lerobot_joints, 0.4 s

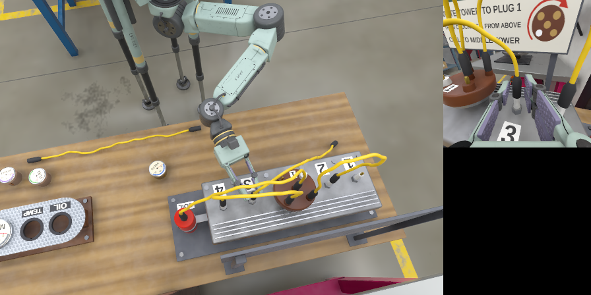R joints -42 103 89 112 158 62 -89, 905 -153 211, 98 -13 -17, -14 -99 0, 28. Torso joints 568. Base. Camera 1036 -333 1022, -32 21 -92, 57 82 -1
{"j1.pos": -41.7, "j2.pos": 103.0, "j3.pos": 88.7, "j4.pos": 112.2, "j5.pos": 158.5, "j6.pos": 62.2, "j7.pos": -88.9, "grip.pos": 23, "t1.pos": 567.6, "forward.pos": 0.0, "left.pos": 0.0, "turn_left.pos": 0.0}

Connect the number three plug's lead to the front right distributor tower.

{"j1.pos": -44.3, "j2.pos": 104.1, "j3.pos": 88.0, "j4.pos": 115.8, "j5.pos": 157.3, "j6.pos": 63.0, "j7.pos": -89.5, "grip.pos": 23, "t1.pos": 567.4, "forward.pos": 0.0, "left.pos": 0.0, "turn_left.pos": 0.0}
